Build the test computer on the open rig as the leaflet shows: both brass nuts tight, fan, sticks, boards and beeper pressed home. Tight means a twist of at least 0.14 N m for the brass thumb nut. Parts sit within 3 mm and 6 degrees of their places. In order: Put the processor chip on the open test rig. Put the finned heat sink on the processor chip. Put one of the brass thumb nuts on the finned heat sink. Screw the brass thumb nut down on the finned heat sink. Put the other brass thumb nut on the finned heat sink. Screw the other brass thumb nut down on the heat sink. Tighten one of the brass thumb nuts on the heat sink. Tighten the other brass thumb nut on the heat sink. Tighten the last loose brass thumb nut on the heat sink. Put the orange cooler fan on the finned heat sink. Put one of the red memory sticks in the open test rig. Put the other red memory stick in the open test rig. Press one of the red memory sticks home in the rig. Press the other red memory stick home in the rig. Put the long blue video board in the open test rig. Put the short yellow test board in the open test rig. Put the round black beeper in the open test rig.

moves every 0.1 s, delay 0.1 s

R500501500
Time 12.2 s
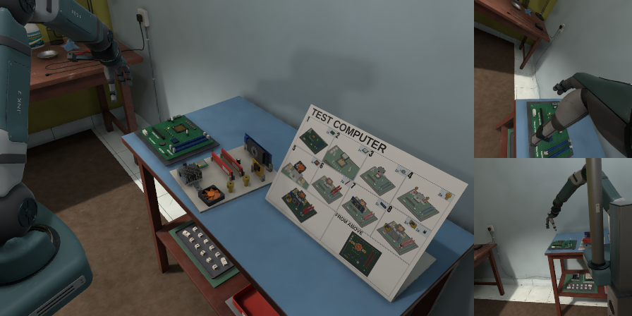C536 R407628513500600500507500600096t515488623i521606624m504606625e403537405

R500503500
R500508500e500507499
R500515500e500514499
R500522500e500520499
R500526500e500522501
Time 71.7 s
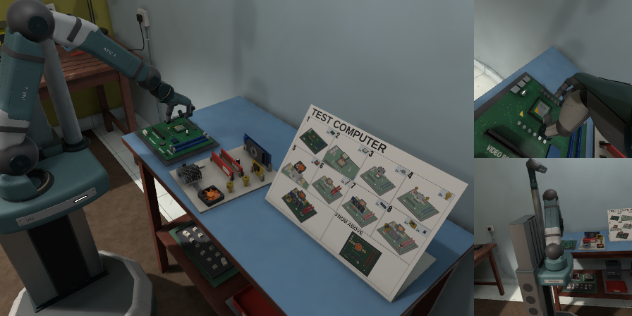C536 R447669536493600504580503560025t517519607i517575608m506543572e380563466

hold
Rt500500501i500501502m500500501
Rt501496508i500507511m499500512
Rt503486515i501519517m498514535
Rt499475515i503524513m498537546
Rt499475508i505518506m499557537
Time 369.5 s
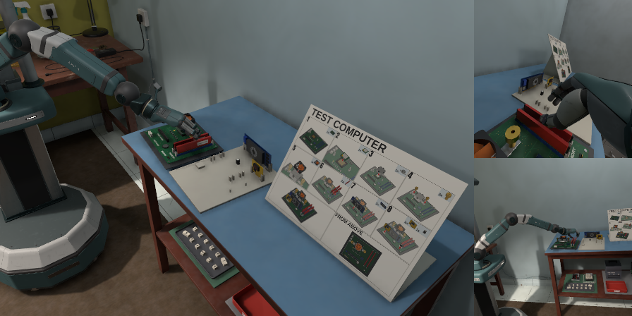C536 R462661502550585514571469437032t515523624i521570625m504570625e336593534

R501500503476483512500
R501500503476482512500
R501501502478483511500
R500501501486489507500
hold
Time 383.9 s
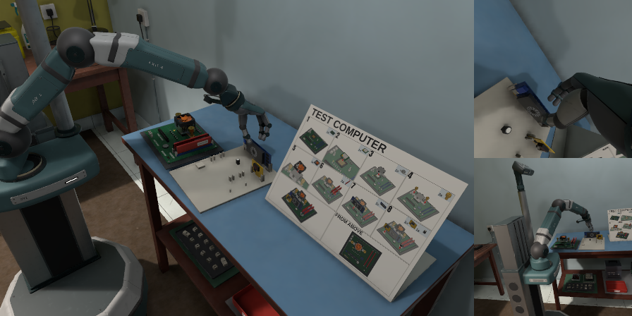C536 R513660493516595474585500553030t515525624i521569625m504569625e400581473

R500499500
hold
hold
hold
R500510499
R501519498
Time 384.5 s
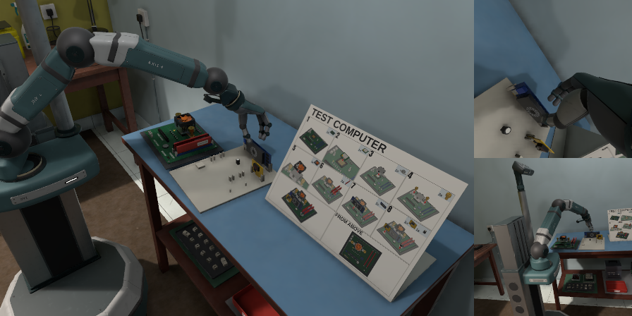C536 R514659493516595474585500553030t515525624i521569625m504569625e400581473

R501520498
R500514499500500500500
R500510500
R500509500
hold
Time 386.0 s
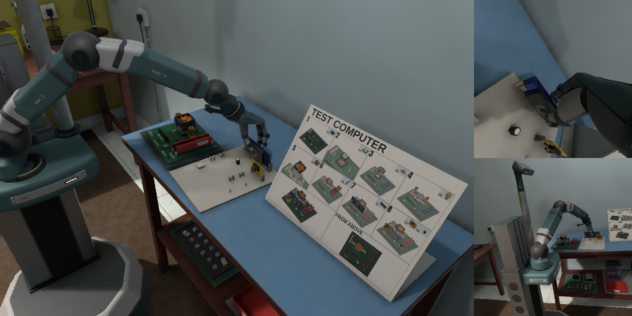C536 R514668492516595474585500553011t515533625i521560625m504559626e402583473

Ri500495500
Rt500506499i500498499m500496499
Rt501514496i499494497m500493498
Rt502520493i499489495m500491497
Rt502520492i499488495
Rt502519493
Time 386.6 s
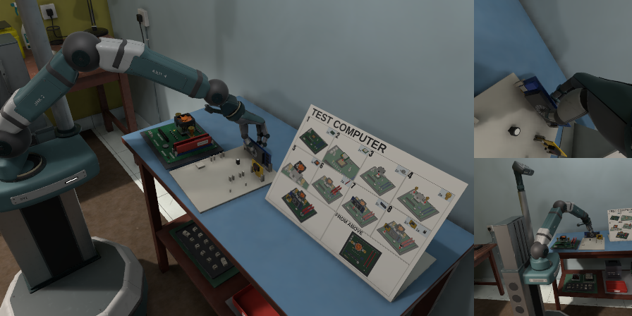C536 R514668492516595474585500553008t515535624i521558625m503558626e402583473

Rm501491496
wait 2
R500497499t503528488i499483493m501488495
R500492499t505535483i499478490m501486493
R499486499t505536482i499478489m501485492
R499481500
R500475500
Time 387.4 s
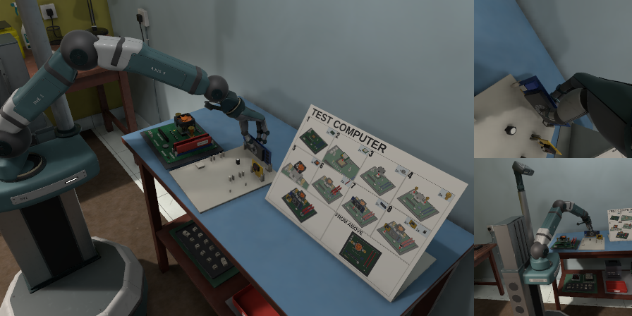C536 R514663492516595474585500553007t516535624i524557625m505557625e401582473

R499473500
R499482500
R500493500
Rt504537481i495480490m499485492
hold
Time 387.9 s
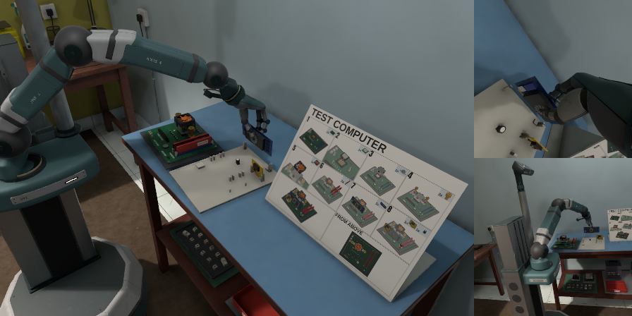C536 R514655492516595474585500553007t516535624i524556624m506557625e399580473

hold
hold
hold
R499502500
hold
hold
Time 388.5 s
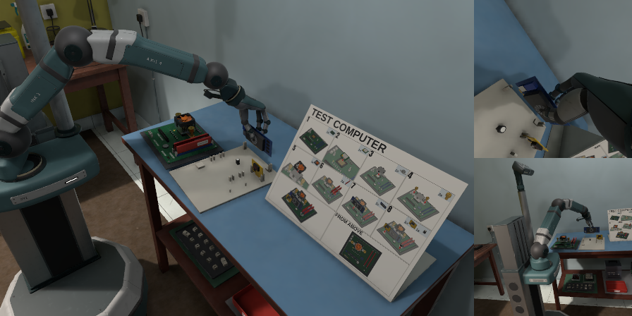C536 R514655492516595474585500553007t516535624i524556625m503557625e399580473

hold
B497500500
B487500500
B473500499
B460500498
Rm502484491 B450500497
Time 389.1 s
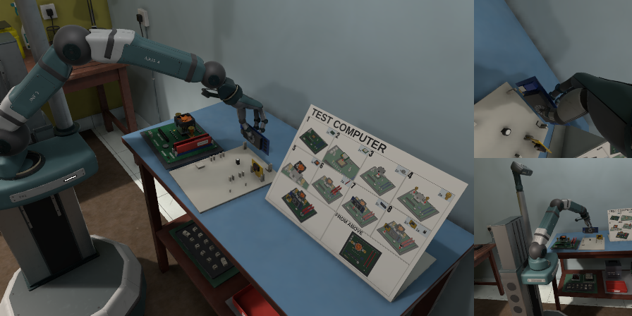C536 R511655496516595474585500553007t516535624i524556625m503557625e396580477

B442500497
B437500496
B437500496
R500500499 B440500496
B446500497
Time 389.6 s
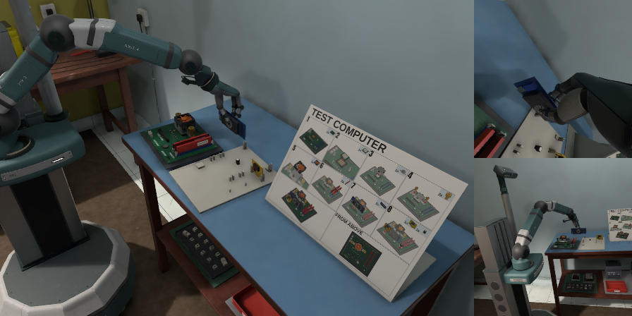C536 R492655519516595474585500552007t516535624i525556624m507557625e377580500

B455500498
B467500499
B481500499
hold
Rt505537481
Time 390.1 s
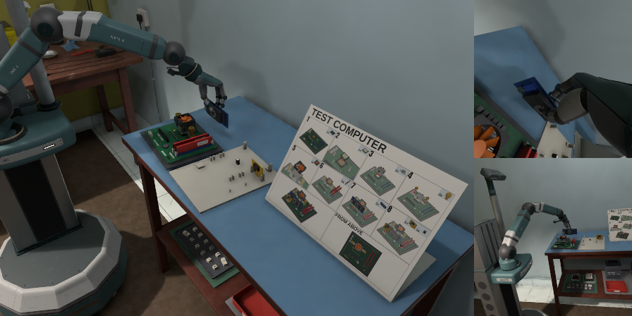C536 R479655534516595473586500552007t516535624i525556624m507557625e364580517

hold
hold
hold
hold
R484487495
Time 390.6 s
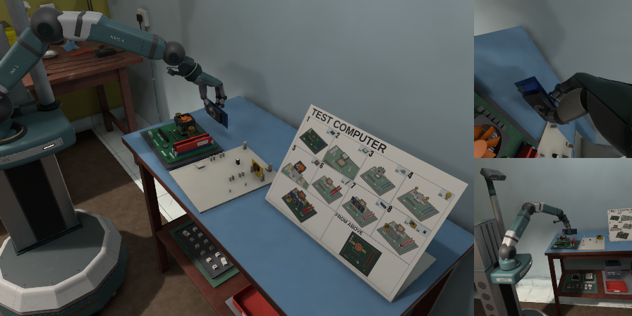C536 R479655534516595474586500552007t517535624i525556624m507557625e364580517

R468476490499500501500
R455479486
R450493485
R447500484500501501500
R445501483500501501500t506537480
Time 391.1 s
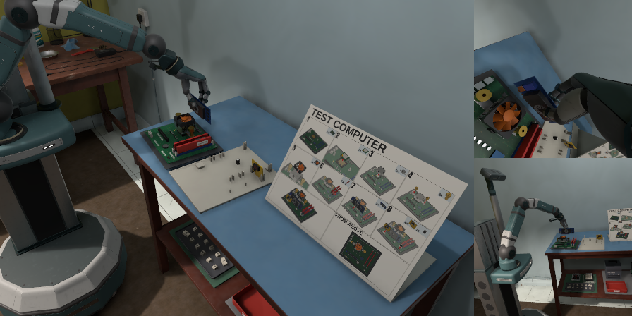C536 R463648529515595472586501552007t517535624i525556624m507557625e349568514

R446503483500501502500
R450509484499501502500
R462525488
R477538492
R491530496
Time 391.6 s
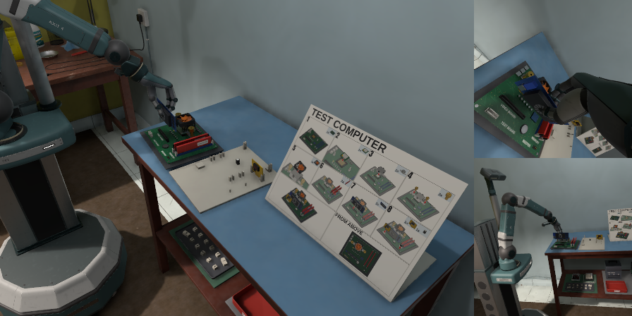C536 R435655521514595471587502550007t518535624i525556625m507557625e331559510

R497512499
hold
hold
hold
Rt505537481m498483490
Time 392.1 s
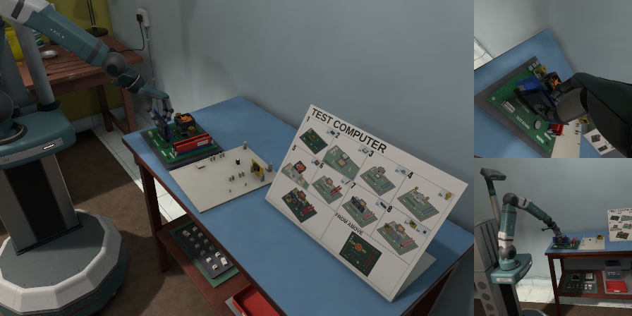C536 R434660520513595471587503550007t518535624i525556625m507557625e332559510

R500502499500501499500
R501504498500501497500
R501505498500500496500
R500504499
R500504500
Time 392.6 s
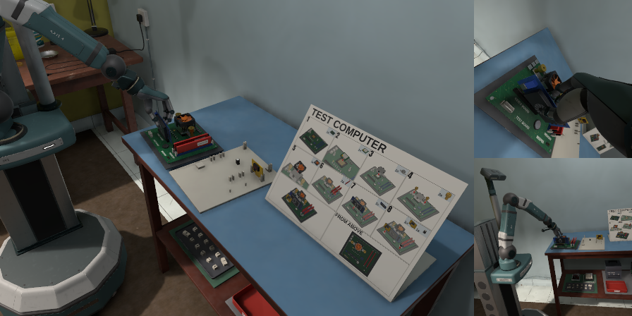C536 R435661520516594471587500549007t518535624i525557625m504556624e332559510

R500504500
R500506500
R500508500
R500509500
R500509500
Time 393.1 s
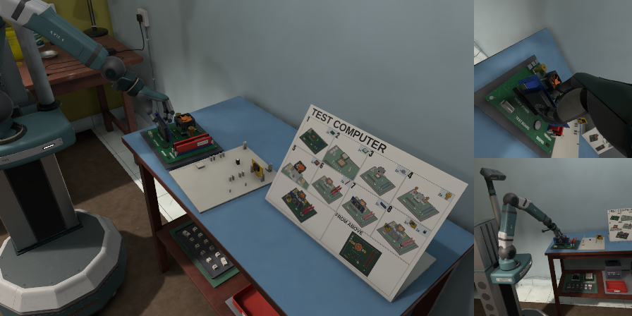C536 R435662520518594471587499550006t518535624i524557625m504556624e332559510

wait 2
R500506500t504538480
R500503500
R500500500
R500497500
hold
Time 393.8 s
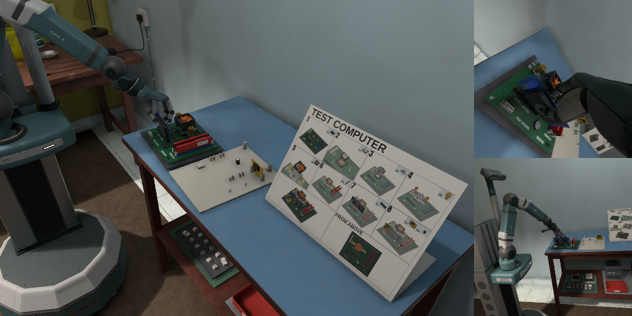C536 R435662520517594471587500550006t518535624i524557625m503556624e332559510

hold
hold
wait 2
R499498500
R499496500t503537481i495479490m502483491
R500497500
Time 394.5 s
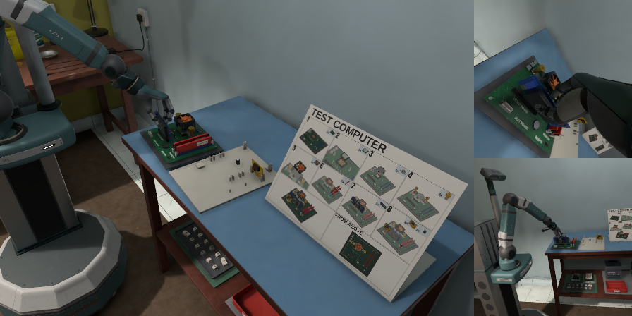C536 R435660520517594471587500550006t518535624i524557625m503556624e331559510

hold
Rt502537480m504483490
hold
R499500500
R498500501t500537480i498479490m501486491 B502500500
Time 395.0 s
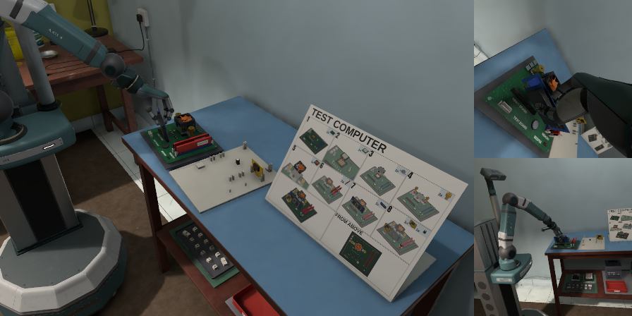C536 R435660520517594471587500550006t519535624i522558625m504554624e331559510

R496501504501500500500 B505500500
R496501505m499487493 B508500500
R497501504t499537481i501481492m497489494 B507500500
Rm499488493
R498500501500500500500t498535481i502479491m501485491
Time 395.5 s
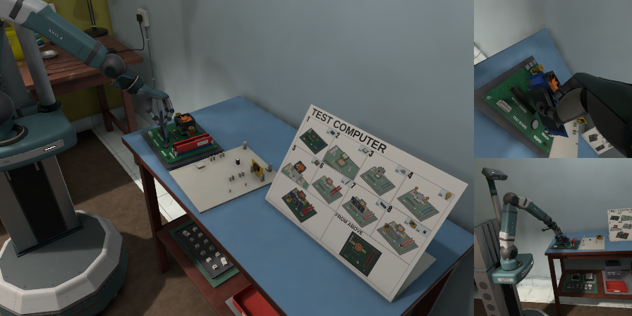C536 R435660519517595472587499550006t519536624i519559625m504555624e331559508

R499500501i499477489m501484491
Rt498535482i496477489m498485493
Rt500536481m498484491
Ri497480491m501481489
Rt503536482m499482490
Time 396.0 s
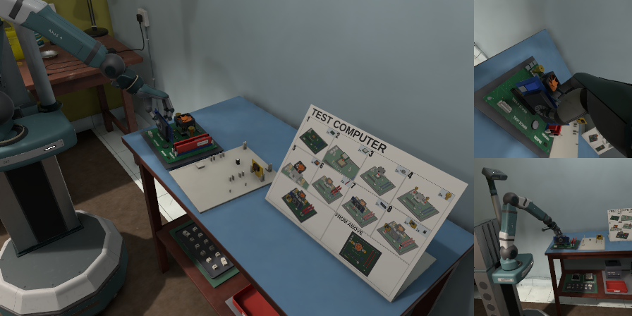C536 R435660519517595472587499550007t514536624i521557625m507558625e331558508

Ri499481491m498483491
hold
Rt505537481i501483492m497485492
Ri502485493
hold
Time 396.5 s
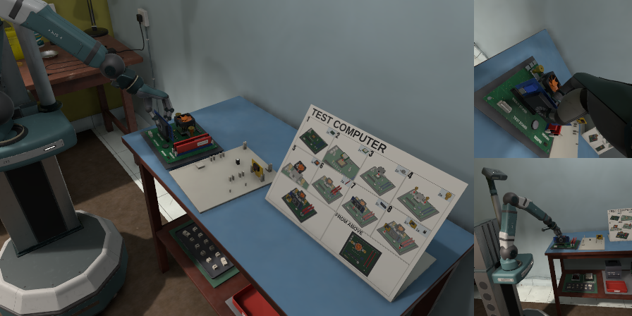C536 R435660519517595472587499550007t513534624i518556624m507557624e331559508

R499503501501501499500i502484493m498484492
R498504502503502498500i500482492m498483491
R498505503503503497500
R498504502503502498500t506537481m502481489
R499503501501501499500
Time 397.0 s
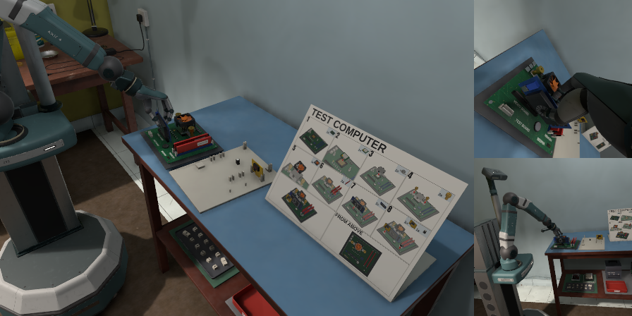C536 R434661520519595475588495547007t513535624i519557625m502557625e331558508

hold
R500500500m500483491
hold
hold
Rm496485492
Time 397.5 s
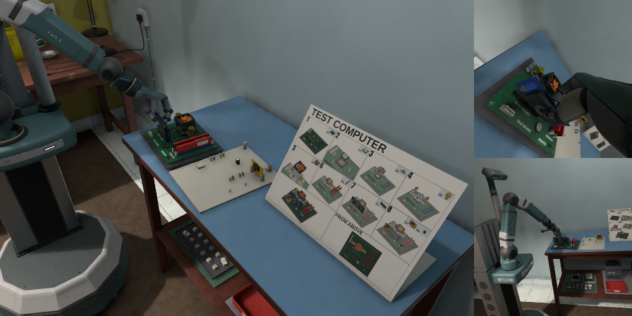C536 R434661520519595475588494547007t515535624i521556625m509557625e331558508

R500500500t503533484i499486494m495486493
Rt503529487i499489495m496487493
Rt502526489i500490496
Rt502523491
Rt501522491
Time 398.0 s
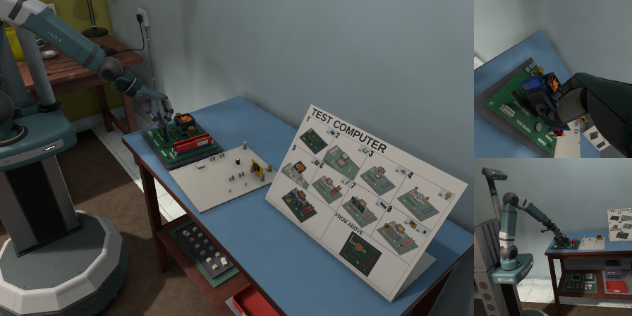C536 R434661520519595475588494547007t515536624i520559625m505557625e331558508

Rt501521492i500490496m500488494
Rt501520492
R500497500t500520493i500491497
R500481500m501489494
R499467500t500519493
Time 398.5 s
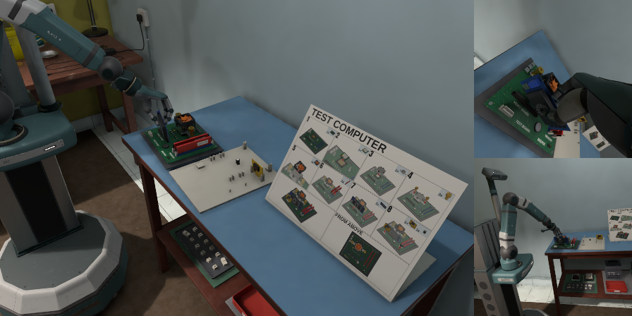C536 R434660520519595475588494547008t515535624i520558625m504556625e331558508

R499474500
R500490500m500490495
hold
hold
B501500500
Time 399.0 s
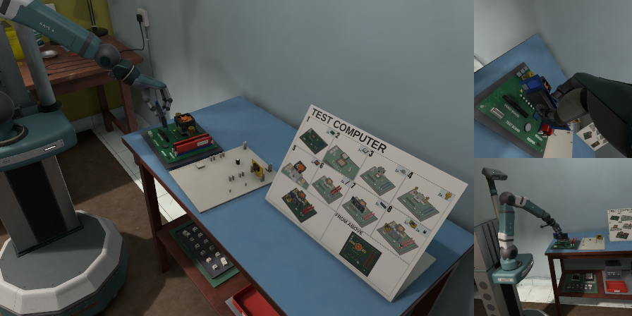C536 R434651521519595475588494547008t515535624i520558625m505557625e325557507

B510500501
B524500503
B536500505
B537500505
B526500504
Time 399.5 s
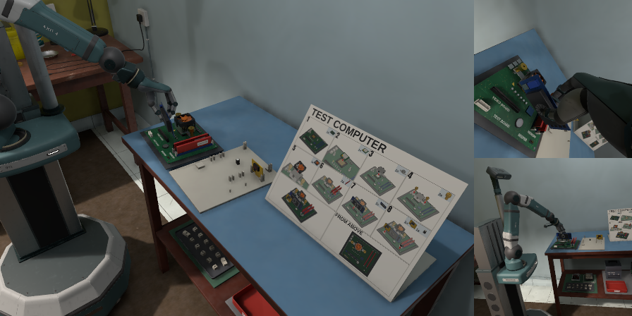C536 R441651513520595476588494547008t515535624i520558625m505557625e330557501

hold
hold
hold
hold
hold
